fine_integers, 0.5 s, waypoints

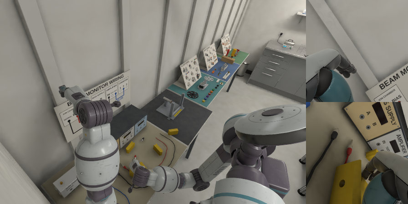R 510 1 19, -21 -43 -88, 89 -45 0, 51, tips 20 10 153, 21 109 154, 9 54 93. L 766 164 609, 51 -16 -85, -81 25 -53, 119, tips 21 14 152, 30 -130 154, 6 -130 154. Base. Camera 269 527 1113, 28 -72 -64, -90 -43 9
51031,130,1884,23976,14809,-6075,5120,1993,979,15314,2083,10871,15441,868,5406,9295,76552,16385,60936,-16296,22065,-6382,11900,2141,1350,15194,2992,-12959,15360,582,-13010,15448,0,0,0

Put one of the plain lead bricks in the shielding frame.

51064,88,1814,23963,14792,-6041,3368,2425,5015,14634,2621,6609,14762,869,5337,8550,76552,16384,60966,-16294,22063,-6384,11900,2134,1348,15194,2996,-12956,15362,583,-13006,15449,-2,-13,-3
